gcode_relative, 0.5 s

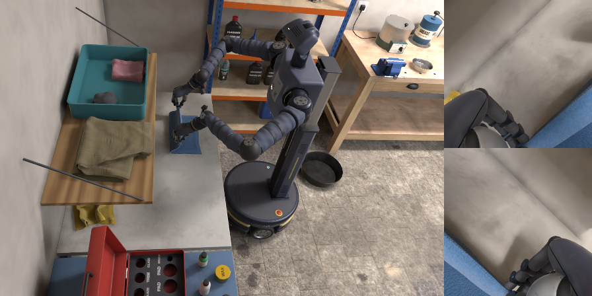R 599 -118 891, 10 2 -99, 98 19 10, 0, tips 15 38 126, 22 53 127, 3 53 127, -13 47 122, -28 49 109. L 596 137 890, 10 -2 -99, -98 16 -10, 0, tips 13 -37 124, 19 -52 126, 4 -52 125, -13 -47 122, -28 -49 109. Base. Camera 673 1385 2204, -16 -66 -73, -99 9 13

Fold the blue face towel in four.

T1 G91 G1 X-33.6 Y-0.5 Z-19.0 A-1.0 B5.0 C-0.1 S0.2
T2 G91 G1 X-33.9 Y-0.2 Z-18.2 A0.9 B5.1 C0.0 S0.0
